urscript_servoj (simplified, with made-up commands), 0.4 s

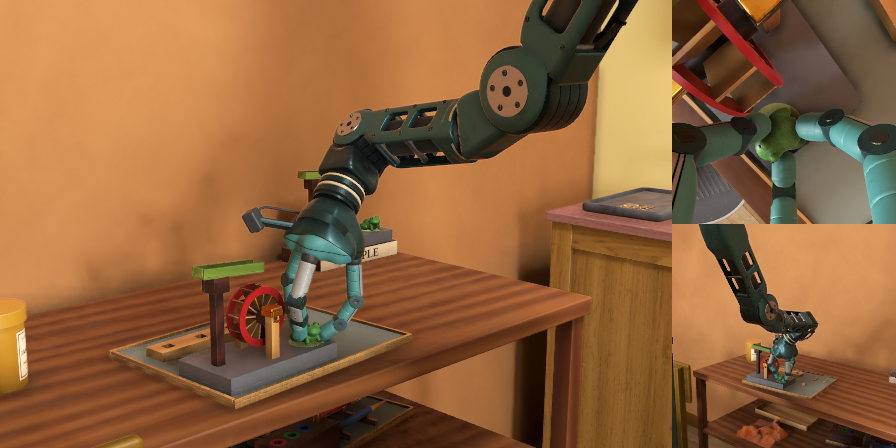R joints -16 24 56 44 -94 58, 462 210 47, 9 19 -98, 66 -75 -9, 24, tips 0 -20 152, 16 9 151, -19 11 152. Torso joints 725. Camera -563 690 412, 87 -44 -21, -45 -89 0
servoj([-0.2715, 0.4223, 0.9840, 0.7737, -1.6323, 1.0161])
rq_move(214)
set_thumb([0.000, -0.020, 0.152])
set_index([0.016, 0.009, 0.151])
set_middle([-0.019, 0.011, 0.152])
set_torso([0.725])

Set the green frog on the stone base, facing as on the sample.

servoj([-0.2806, 0.4369, 0.9590, 0.7725, -1.6272, 1.0066])
rq_move(240)
set_thumb([0.000, -0.016, 0.151])
set_index([0.013, 0.007, 0.150])
set_middle([-0.014, 0.007, 0.150])
